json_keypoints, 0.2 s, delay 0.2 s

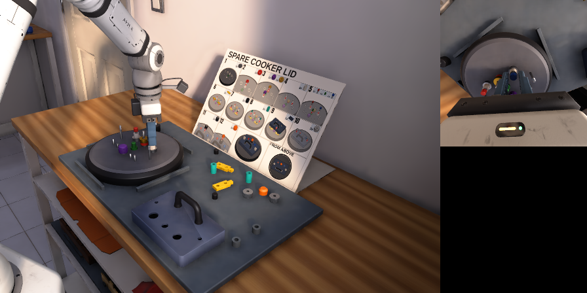R 598 31 89, 0 0 -100, -74 -67 0, 22. Base. Camera -113 -517 557, 79 38 -48, 45 -89 3
{"arm": {"points": [597.3, 31.1, 209.1, 613.3, 45.6, 89.2, 581.9, 17.2, 89.0]}, "base": [0.0, 0.0, 0.000]}

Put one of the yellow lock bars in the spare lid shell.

{"arm": {"points": [596.3, 17.2, 226.9, 616.3, 35.6, 107.0, 577.0, -0.5, 106.8]}, "base": [0.1, 0.0, 0.000]}
